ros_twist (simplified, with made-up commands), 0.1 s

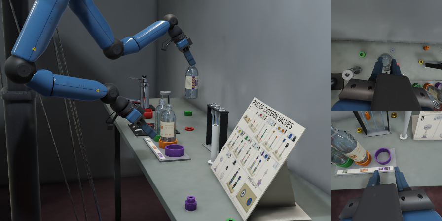R 353 -169 931, 70 6 -71, 9 -100 0, 44. L 677 327 1134, 50 -7 -86, -15 -99 0, 24. Base. Camera -9 -1713 1383, 26 94 -23, 97 -26 2

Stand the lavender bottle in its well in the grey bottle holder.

right_twist: {linear: {x: 0.000, y: 0.000, z: 0.000}, angular: {x: 0.00, y: 0.00, z: 0.00}}
right_gripper: {position: 0.044}
left_twist: {linear: {x: -0.034, y: -0.225, z: 0.054}, angular: {x: -0.07, y: 0.01, z: -0.25}}
left_gripper: {position: 0.017}
cmd_vel: {linear: {x: 0.000, y: 0.000}, angular: {z: 0.00}}
